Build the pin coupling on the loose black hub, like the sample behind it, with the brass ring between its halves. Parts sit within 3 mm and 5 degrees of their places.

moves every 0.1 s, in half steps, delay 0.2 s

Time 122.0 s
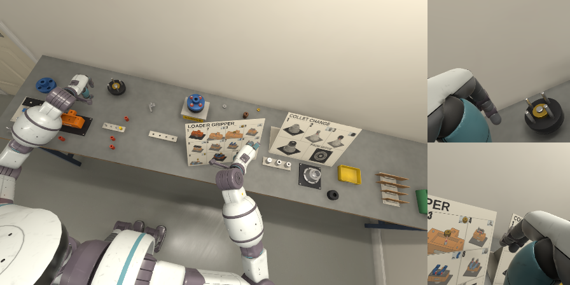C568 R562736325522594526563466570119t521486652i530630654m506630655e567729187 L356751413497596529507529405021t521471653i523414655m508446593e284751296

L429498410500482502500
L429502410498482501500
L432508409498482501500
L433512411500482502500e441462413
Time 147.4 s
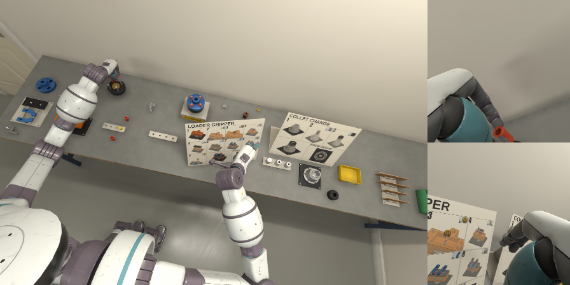C568 R562736325523594526563466570119t521486652i530630654m506630655e567728187 L382764451498599517505517402005t522459653i524424654m509445579e326753323

L500506500
L500506500
hold
L500504500
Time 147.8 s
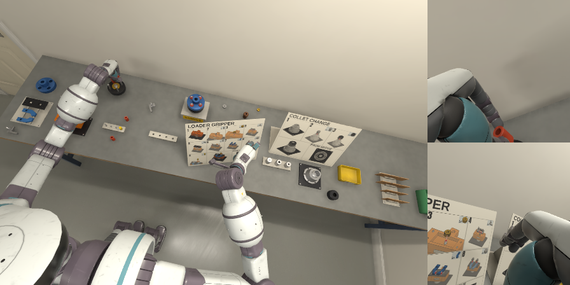C568 R562736325523594526563466570119t521486652i530630654m506630655e567728187 L383765451498599517505517402005t522459653i524424654m509445579e326753323

L500504500
L500504500
L500504500
L500504500
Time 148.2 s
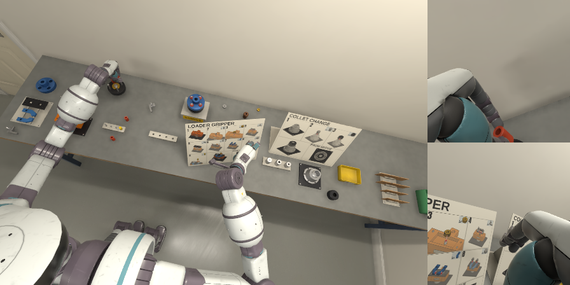C568 R562736325523594526563466570119t521486652i530630654m506630655e567728187 L383766451498599517505517402005t522459653i524424654m509445579e327753323

L500506500
L500506500
L500508500
L500510500
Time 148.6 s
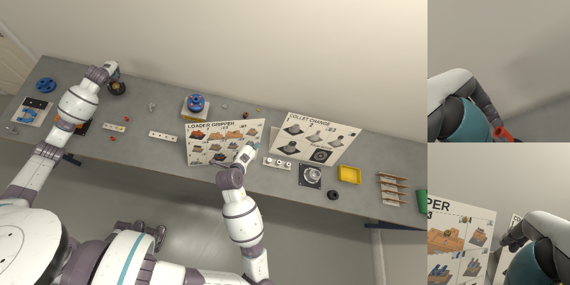C568 R562736325523594526563466570119t521486652i530630654m506630655e567728187 L383767451498599517505517402005t522459653i524424654m509445579e327754322

L500510500
L500510500
L500510500
L500512500
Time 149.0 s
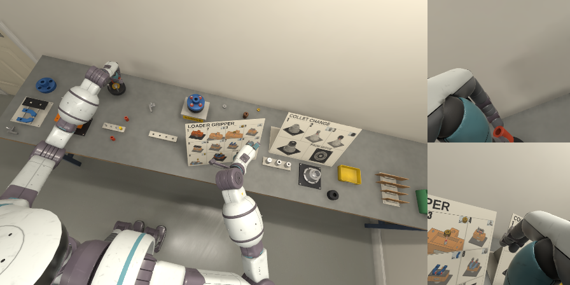C568 R562736325523594526563466570119t521486652i530630654m506630655e567728187 L383769451498599517505517402005t522459653i524424654m509445579e327754322

L500512500
L500512500
L500512500
L500510500
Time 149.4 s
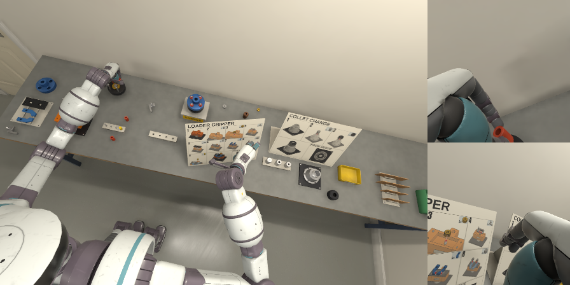C568 R562736325523594526563466570119t521486652i530630654m506630655e567728187 L382771451498599517505517402005t522459653i524424654m509445579e327755321

L500510500
L500510500
L500512500
L500512500
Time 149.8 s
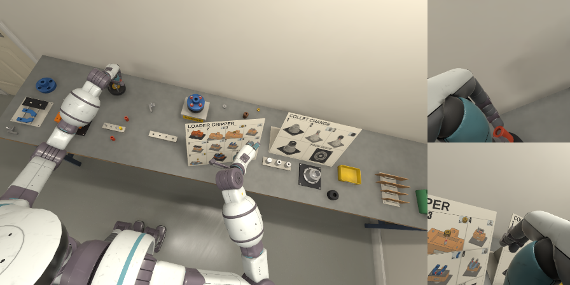C568 R562736325523594526563466570119t521486652i530630654m506630655e567728187 L382774451498599517505517402005t522459653i524424654m509445579e327756321

L500512500
L500510500
L500508500
L500506500
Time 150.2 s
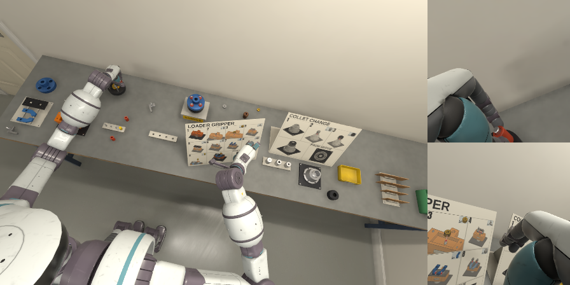C568 R562736325523594526563466570119t521486652i530630654m506630655e567728187 L383776451498599517505517402005t522459653i524424654m509445579e327757320

L500508500
hold
L500500500
hold
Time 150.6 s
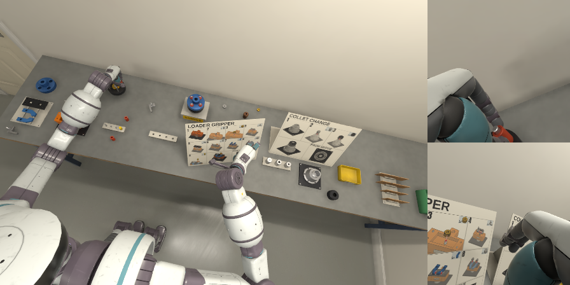C568 R562736325523594526563466570119t521486652i530630654m506630655e567728187 L383776451498599517505517402004t522459653i524424655m509445579e327757320

hold
hold
hold
hold
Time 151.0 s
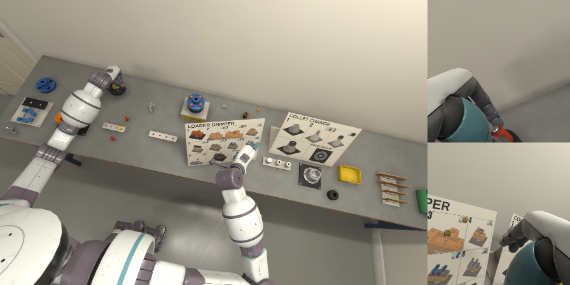C568 R562736325523594526563466570119t521486652i530630654m506630655e567729187 L383776451498599517505517402004t522459653i524424655m509445579e327757320

Lt501492498i501509498
Lt500497499i500504499
Lt500501500i500500499
Li500499500
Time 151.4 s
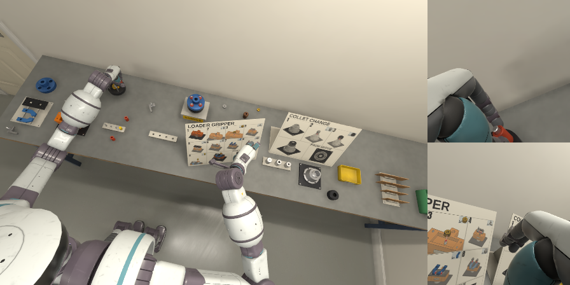C568 R562736325523594526563466570119t521486652i530630654m506630655e567728187 L383776451498599517505517402004t522459653i524424655m509445579e327757320

hold
Lt500501500i500499500
Lt501502500i500498500
Lt500505500i499496500
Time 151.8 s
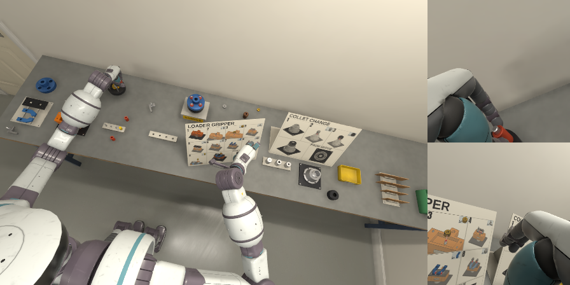C568 R562736325523594526563466570119t521486652i530630654m506630655e567728187 L383776451498599517505517402007t522460653i523422655m509445579e327757320

Lm500500501
Lm500501507
Lm500500507
Lt500501500m500501509
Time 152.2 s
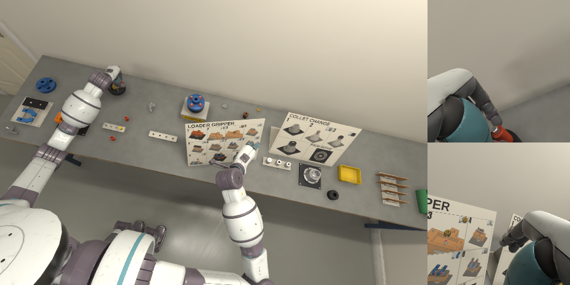C568 R562736325523594526563466570119t521486652i530630654m506630655e567728187 L383776451498599517505517402013t522465653i523418655m509445579e327757320

Lm500500506
Lm500500506
L500498500m500500503
L500496500m500500502
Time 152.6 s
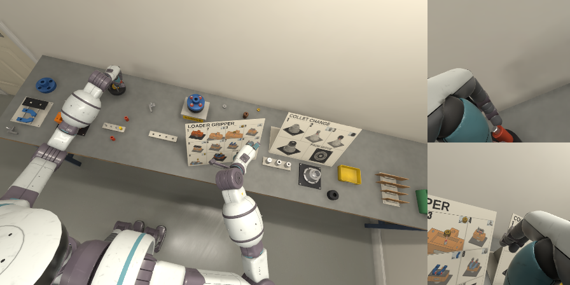C568 R562736325523594526563466570119t521486652i530630654m506630655e567728187 L383776451498599517505517402014t522466653i523418655m509446589e327757320

L500490500m500500501
L500482500
L500470500
L500456500
